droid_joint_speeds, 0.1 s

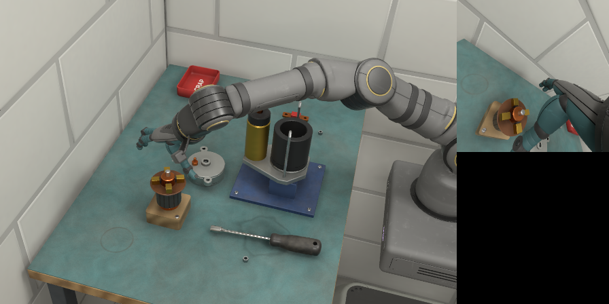R joints -6 57 53 47 -77 77 68, 629 209 144, -3 -5 -100, 92 -38 -1, 81, tips 13 -31 90, 18 109 90, 3 109 92. Torso joints 465. Base. Camera 320 977 901, 18 -73 -66, -96 -27 4

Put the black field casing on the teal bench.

[0.38, -0.49, 0.10, 0.65, 0.19, 0.10, 0.26, 0.00, 0.000, 0.023, 0.014, 0.000, -0.034, 0.025, 0.000, -0.016, 0.012, 0.000, 0.000, 0.000, 0.00]
